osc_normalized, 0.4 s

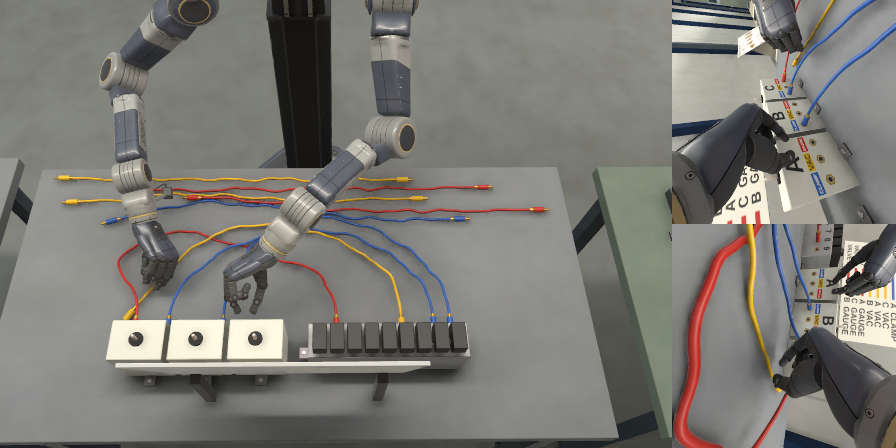R 587 -318 27, 64 -36 -68, 52 85 4, 6, tips 15 32 124, 16 61 125, 6 44 74, -10 40 66, -21 39 59. L 679 -95 114, 73 -3 -68, 0 100 -4, 7, tips 15 -31 124, 15 -63 126, 6 -44 74, -9 -40 66, -21 -39 59. Base. Camera 1076 81 1202, -47 1 -88, 1 100 0

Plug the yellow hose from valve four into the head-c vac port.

[0.000, -0.018, -0.106, 0.000, 0.000, 0.000, 0.88, 0.000, 0.000, 0.000, 0.000, 0.000, 0.000, 0.000, 0.000, 0.000, 0.000, 0.000, 0.000, 0.000, 0.000, 0.000, 0.000, 0.000, 0.000, 0.000, 0.000, 0.000, 0.85, 0.000, 0.000, 0.000, 0.000, 0.000, 0.000, 0.000, 0.000, 0.000, 0.000, 0.000, 0.000, 0.000, 0.000, 0.000, 0.000, 0.000, 0.000]
